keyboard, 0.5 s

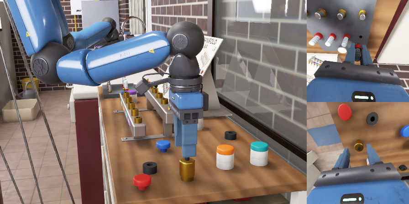R 61 282 713, 0 100 0, -18 0 98, 52. L -150 277 1661, 26 96 1, -1 -1 100, 20. Base. Camera 1261, -1 25 97, 100 2 0

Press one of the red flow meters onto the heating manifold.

L> d25 r37 s83 x20
